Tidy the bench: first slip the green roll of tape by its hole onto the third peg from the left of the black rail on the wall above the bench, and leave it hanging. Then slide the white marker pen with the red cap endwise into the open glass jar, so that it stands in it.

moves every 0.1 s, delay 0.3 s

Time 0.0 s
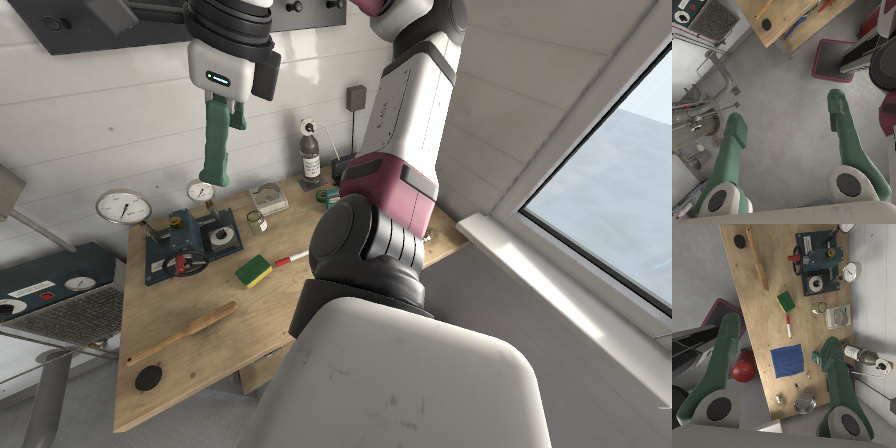C550 R464542318460591507496490599100e531517344 L428527177485593533599511512100e465514123 E427550

hold
E510492
E535473
E565451
E585435
E584436
E561453
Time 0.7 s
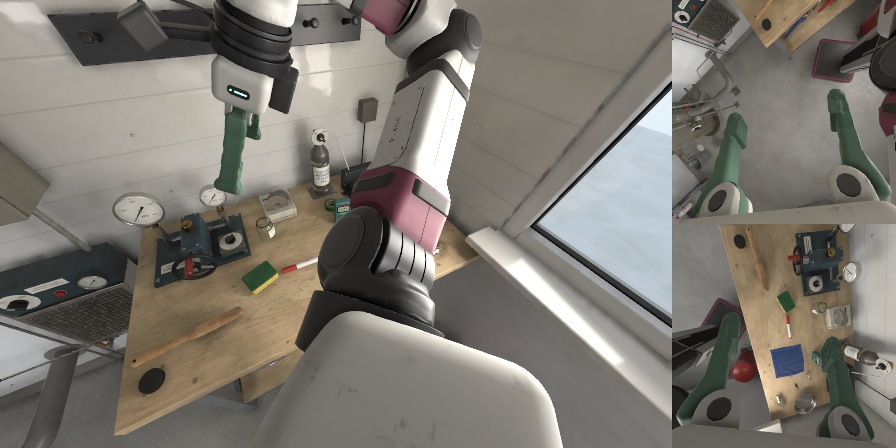C546 R471544320460591510504490599100e540518341 L424528182488593534599511504100e457515126 E432547

hold
hold
hold
hold
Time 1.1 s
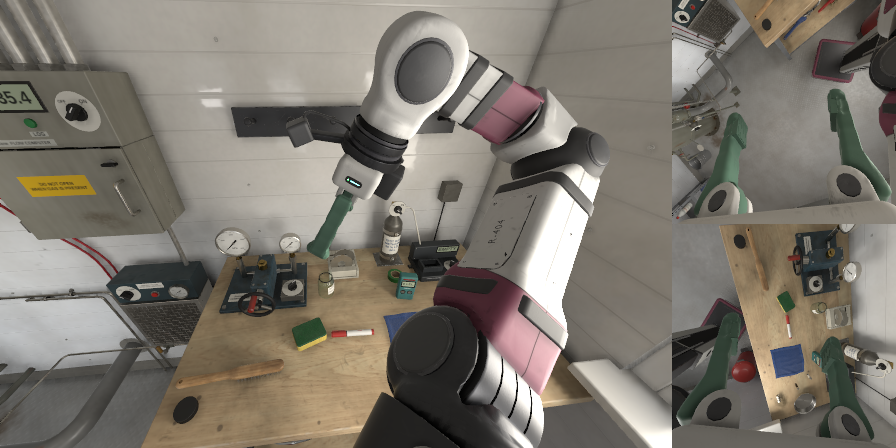C532 R501549322466591522535490593100e573523320 L413533206499593536595511472100e426520143 E450532

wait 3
R500502500 L500502500
R500507500e500507500 L500507500e500507500
R500513500e501512498 L500513500e502513500
R500519500e500519500 L500519500e501519500
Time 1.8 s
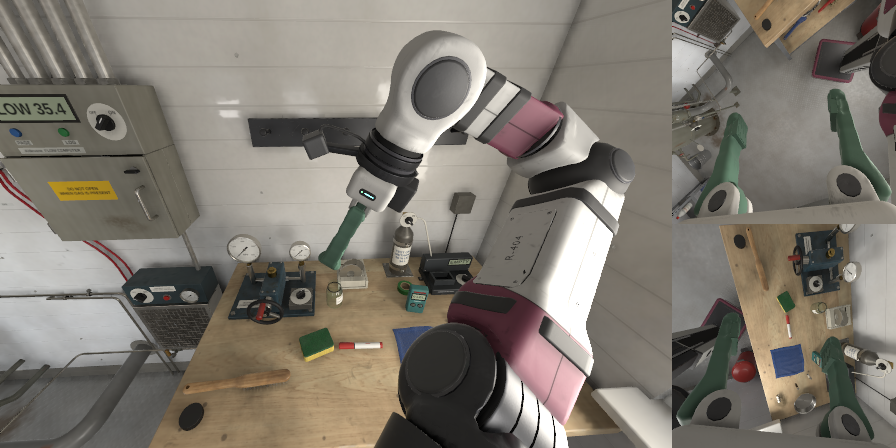C531 R504549322466591523538490592100e576524318 L412533209500593536595511470100e423521145 E452531

R500523500e498526506 L500523500e495525500
R500525500e496529509 L500525500e492528501
R500522501e498524505 L500522500e496524500
R500520501e500520500 L500520500e500520500
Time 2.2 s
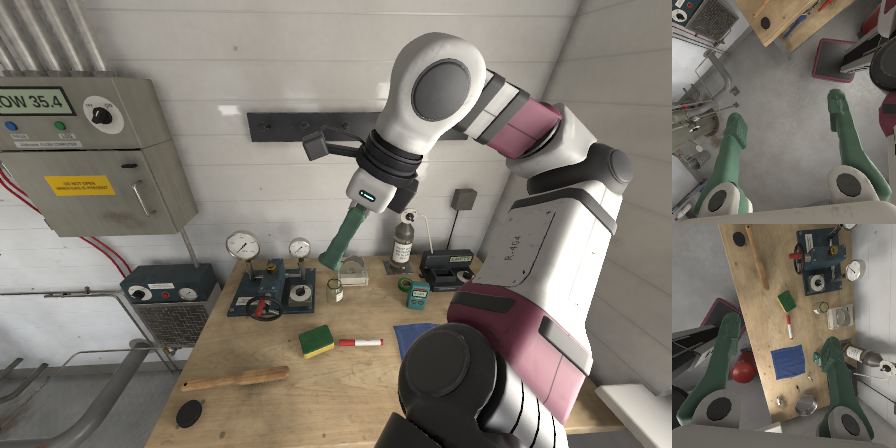C531 R504550322466591523538490592100e575524319 L412534209500593536595511470100e423521145 E452531

R501520500e500520500 L500520499e501519500
R501520499e500520499 L501520499e501520500
R501520499e500520499 L501520499e501520500
R500521500e499522501 L500521500e499522500
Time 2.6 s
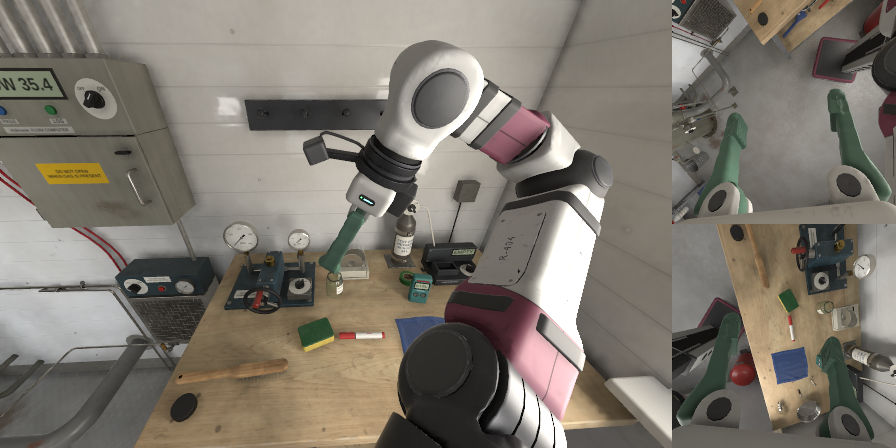C531 R504551322466591523538490592100e575526321 L412535209500593536595511470100e421523145 E452531

R500521500e499521501 L499521500e499521500
R500521500e500521500 L499521500e500521500
R500520500e501519498 L500520500e502519500
R500519500e501518498 L501519500e502518500
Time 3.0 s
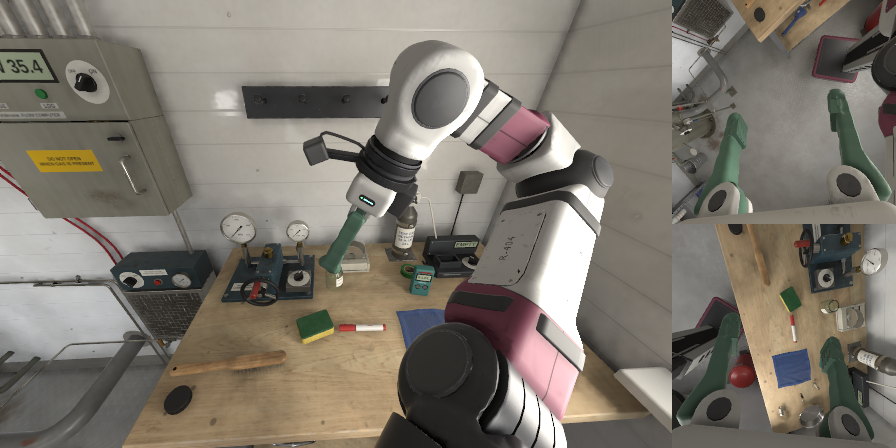C531 R504551322466591523538490592100e574527322 L412535209500593536595511470100e420523145 E452531

R501519500e500520500 L501519500e500520500
R501517500e501517496 L500518500e503517500
R500513500e504509488 L500513500e510510499
R500506500e503503491 L500506500e508504499
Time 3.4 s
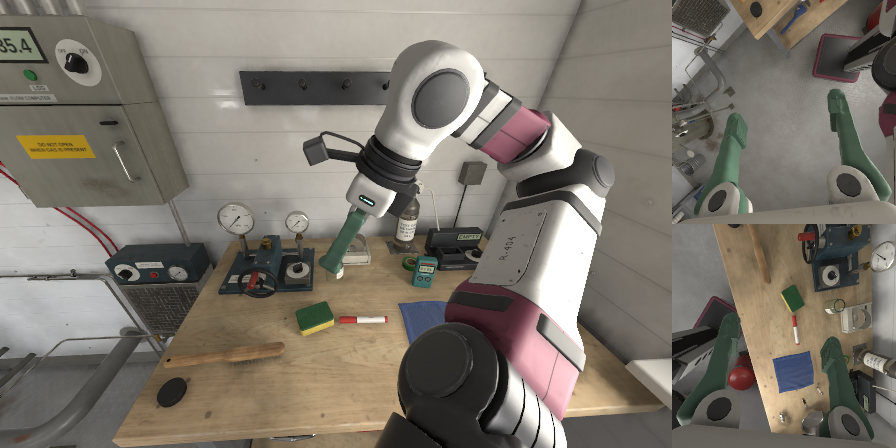C531 R504551322466591523538490592100e575526321 L412535209500593536595511470100e421523145 E452531

hold
hold
R499501500
hold
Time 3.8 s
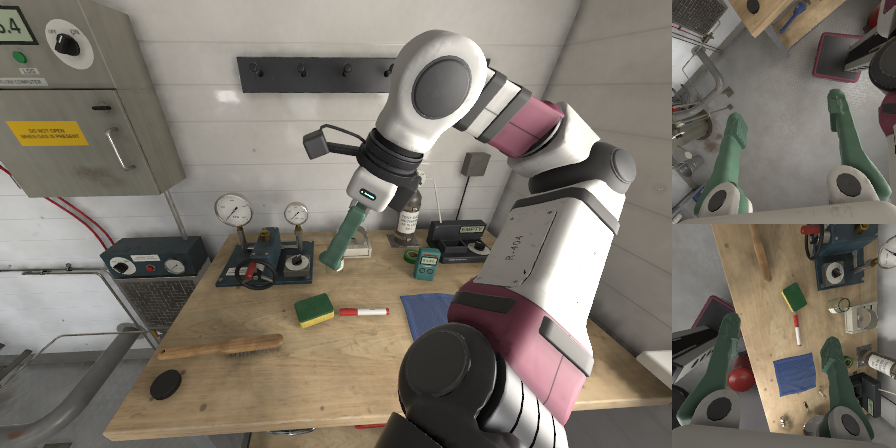C531 R504549322467591523537490592100e576523318 L412533209500593536595511470100e424520145 E452531

hold
R500500502500501501500
R498498510500504503500
R494495523501509505500
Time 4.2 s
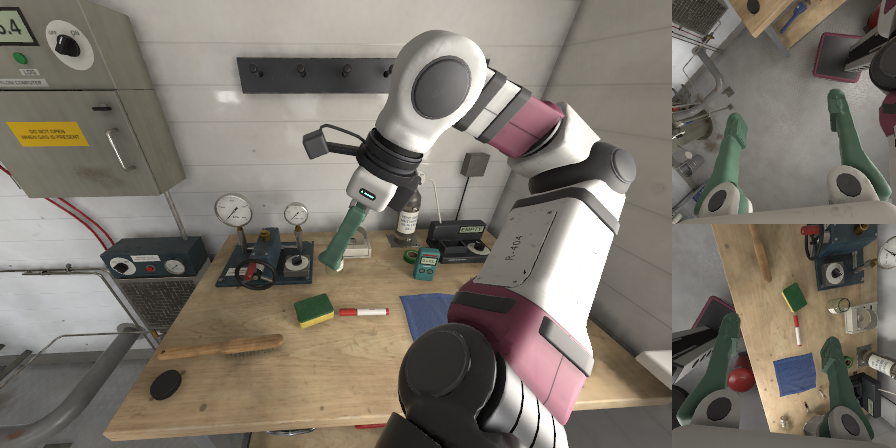C531 R504549322466591523537490592100e576524318 L412533209500593536595511470100e423521145 E452531

R491493538501515508500
R491492553502521512500 L500500500
R494493567501527514500
R501497580500534515500e492519516
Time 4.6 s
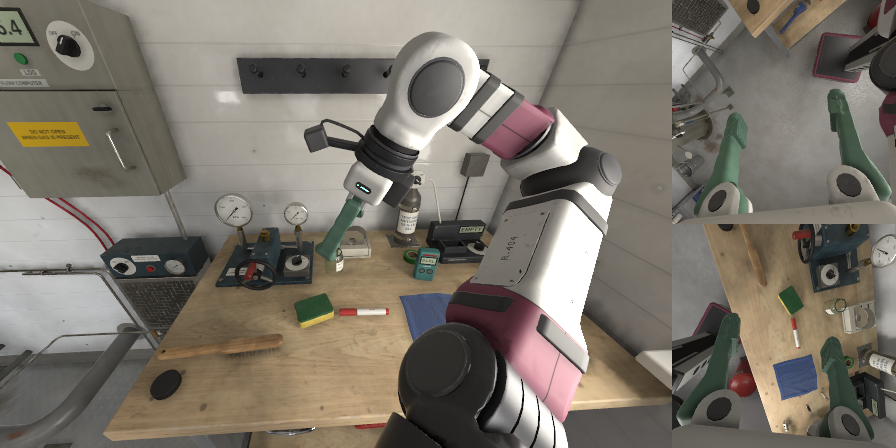C531 R502548327464590526544492589100e575525320 L412533209500593536595511470100e423521145 E452531

R511505590499540515500e490523518
R522516594498544514500e489527519
R536530594498547511500e489529517
R549544588497549508500
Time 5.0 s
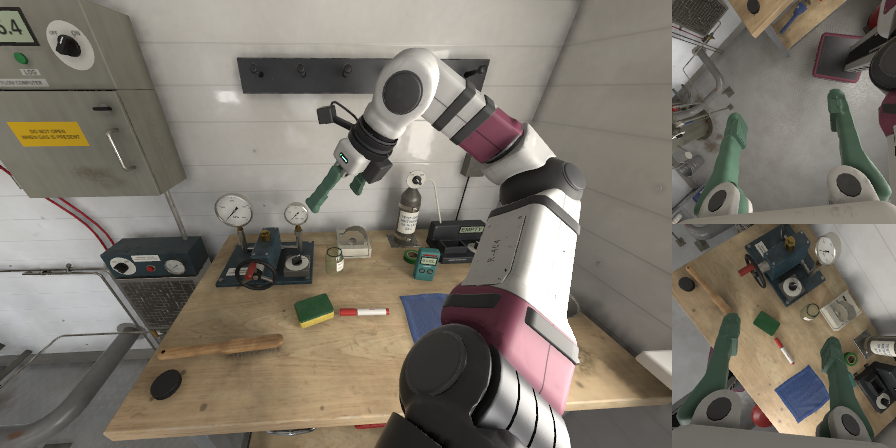C531 R501545355461582541576504565100e572532327 L412533209500593536595511470100e423521145 E452531

R560557577496550505500
R568567560495548500500
R573573541494545496500
R571571523495541492500
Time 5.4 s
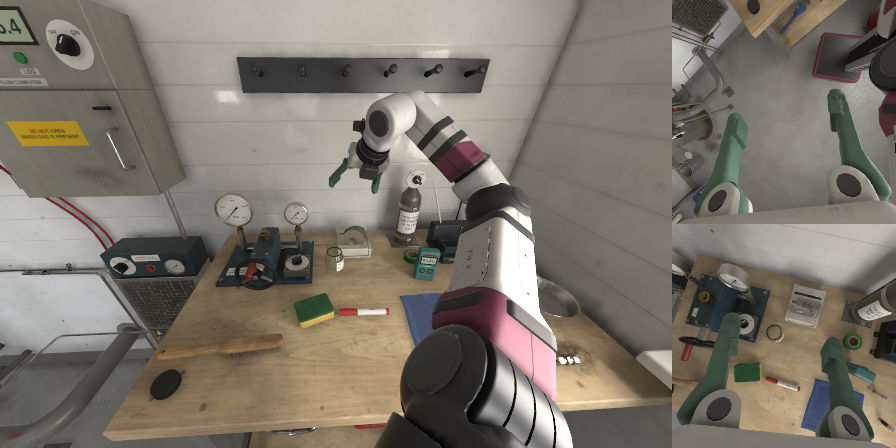C531 R512555391477580556597520511100e567545334 L412533209500593536595511470100e423521145 E452531

R566565508496536490500
R557557497496529490500
R546545492496522490500
R533532491497516492500
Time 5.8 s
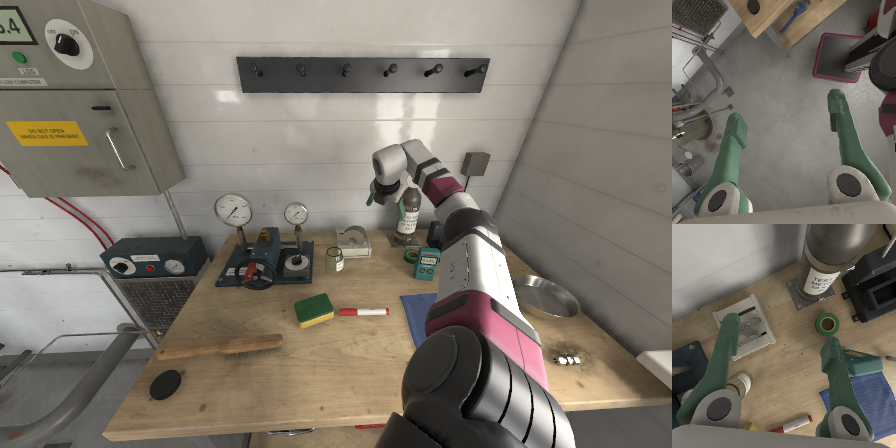C531 R545588415521585548578515439100e562558338 L412533209500593536595511470100e423520145 E452531

R519519493498510495500
R508507496499504497500
R502501498
hold
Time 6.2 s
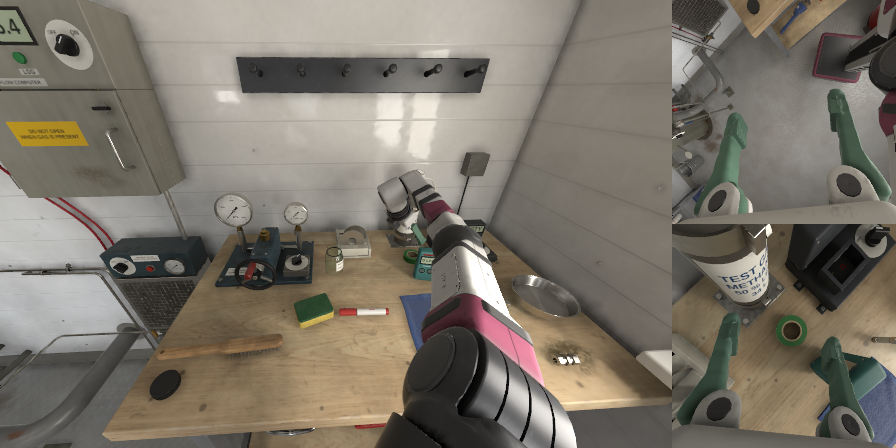C531 R565609413546583531553502415100e559566339 L412533209500593536595511470100e423520145 E452531

hold
R502506500500501500476
R505514500500502500500
R508524499500503501500
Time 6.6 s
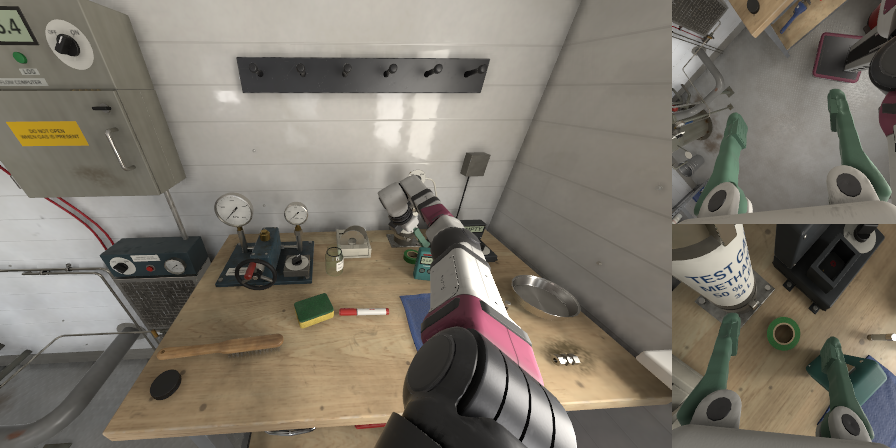C531 R568611412550582529550500414100e559567339 L412533209500593536595511470100e423520145 E452531

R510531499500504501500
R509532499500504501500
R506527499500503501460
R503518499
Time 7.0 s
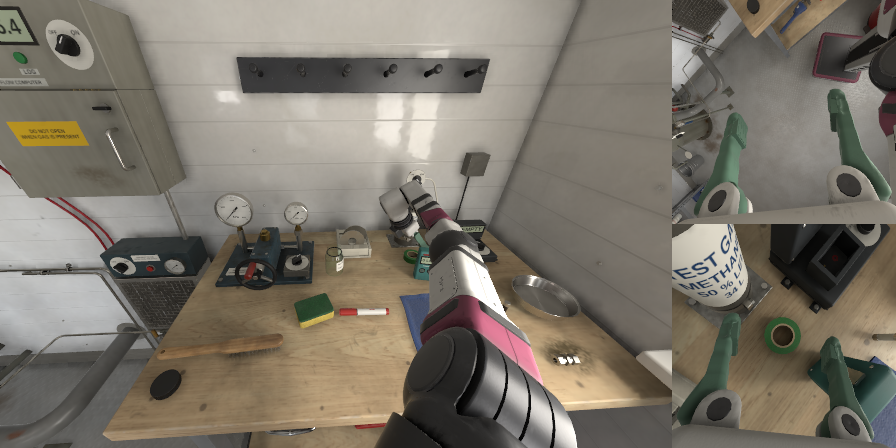C531 R570616411550582527548500412097e559569339 L412533209500593536595511470100e424520145 E452531

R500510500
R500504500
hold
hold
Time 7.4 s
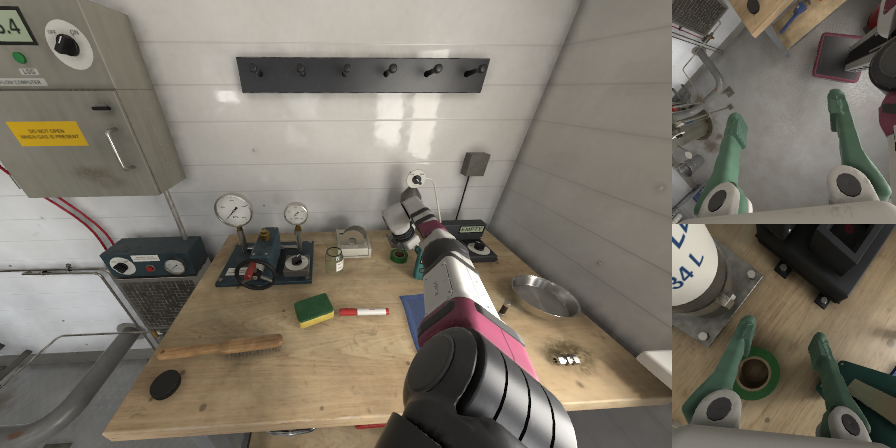C531 R573628411550583524544500410063e556574339 L412533209500593536595511470100e423520145 E452531

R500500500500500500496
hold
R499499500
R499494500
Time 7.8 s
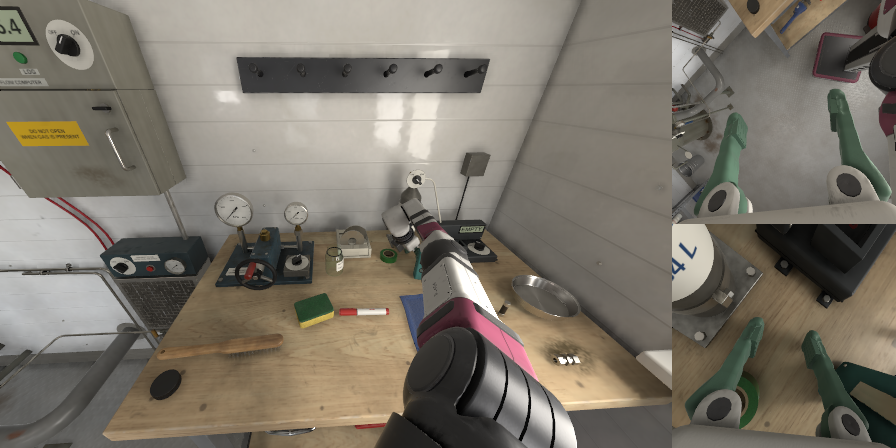C531 R573629411550583525544500410050e555574339 L412533209500593536595511470100e423520145 E452531

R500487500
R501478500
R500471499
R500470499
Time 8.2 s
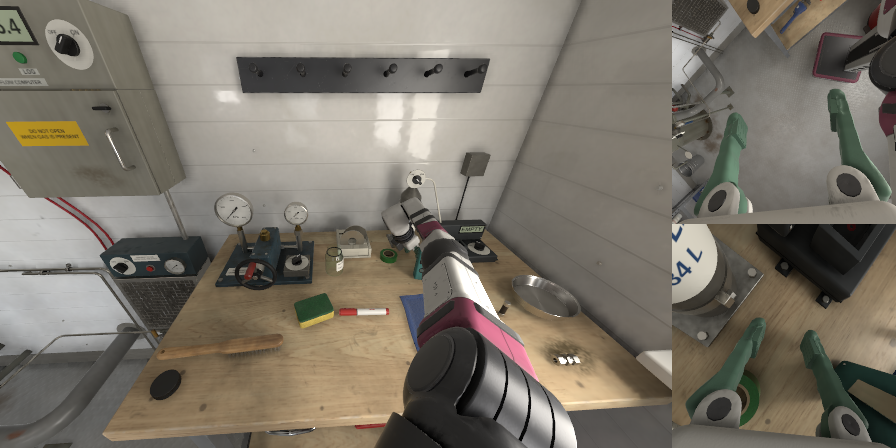C531 R572628411550583525544500410046e556574339 L412533209500593536595511470100e423520145 E452531

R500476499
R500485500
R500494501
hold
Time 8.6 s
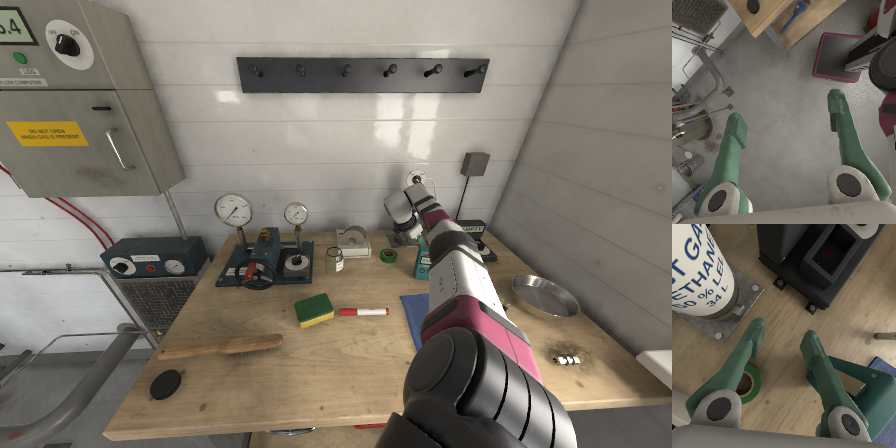C531 R572617411550583525544500410046e558569339 L412533209500593536595511470100e423520145 E452531

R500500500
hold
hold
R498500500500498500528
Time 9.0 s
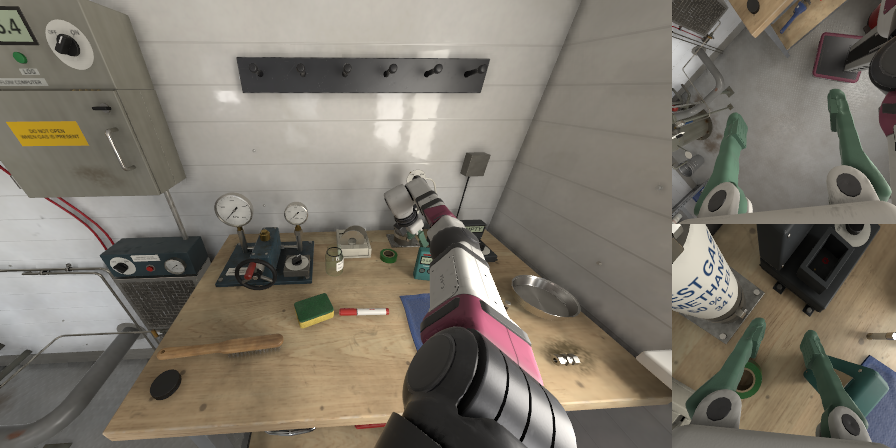C531 R572613411550583525544500410046e559567339 L412533209500593536595511470100e423520145 E452531

R495501500500495500500
R491502501500490500500
R488502502500486500500
R485502502500484500500
R484502502500483500500
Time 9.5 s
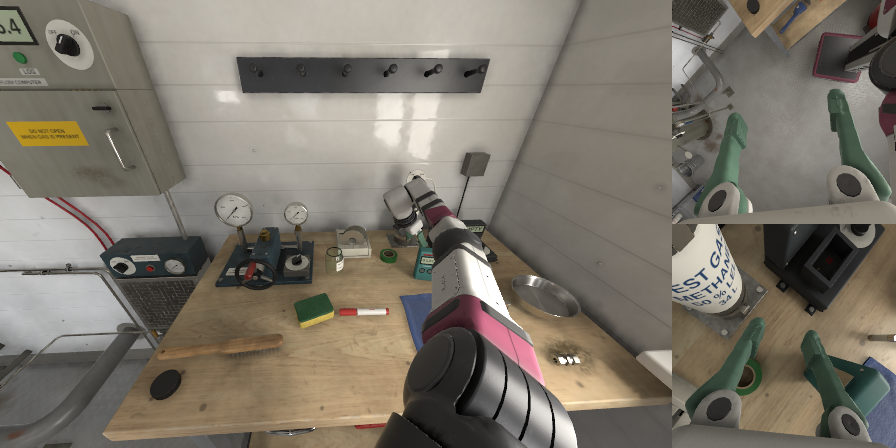C531 R571613411549583526547500412048e560567338 L412533209500593536595511470100e423520145 E452531

R483502502500482500500
R483503501500482500500
R483503501500483500500
R483503502500483500500
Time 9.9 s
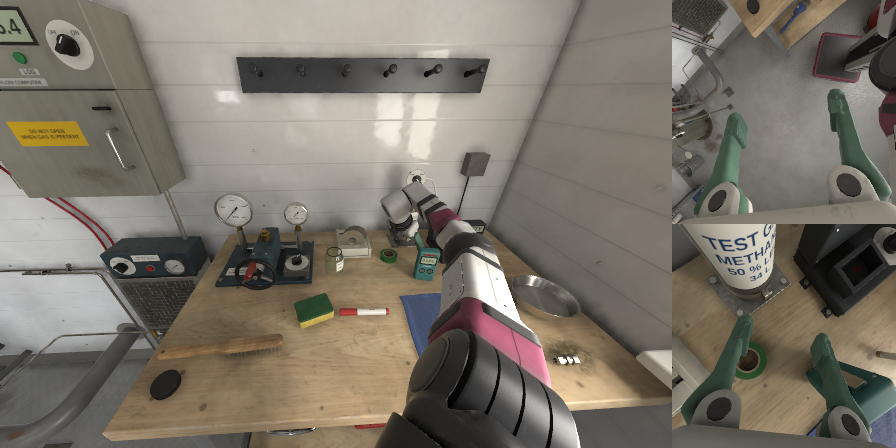C531 R564614412541583539569500428074e565568336 L412533209500593536595511470100e423520145 E452531

R483504502500483501500
R484507502500484501500
R487514501500489500500
R489522501499493500500
